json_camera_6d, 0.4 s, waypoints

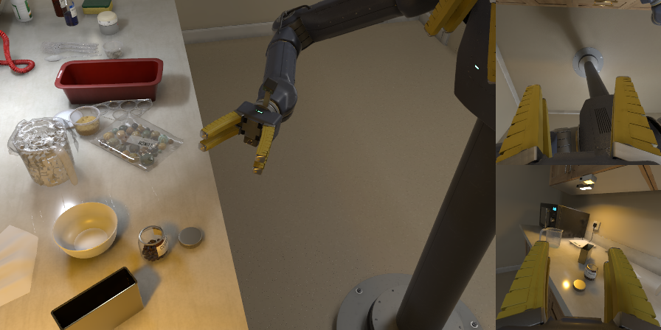R -34 -23 920, -42 52 -75, -89 -38 24, 93. L 313 -155 683, 0 73 69, -34 -65 68, 110. Camera 789, 0 -73 -69
{"right": {"position": [-0.034, -0.023, 0.920], "rotation": [0.161, -0.765, -0.623, -0.894, -0.380, 0.235], "gripper": 0.093}, "left": {"position": [0.313, -0.155, 0.683], "rotation": [-0.942, 0.232, -0.242, -0.335, -0.647, 0.684], "gripper": 0.110}}

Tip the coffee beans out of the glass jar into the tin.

{"right": {"position": [-0.066, 0.017, 0.917], "rotation": [-0.073, -0.668, -0.741, -0.719, -0.480, 0.503], "gripper": 0.080}, "left": {"position": [0.313, -0.155, 0.683], "rotation": [-0.942, 0.232, -0.242, -0.335, -0.648, 0.684], "gripper": 0.110}}
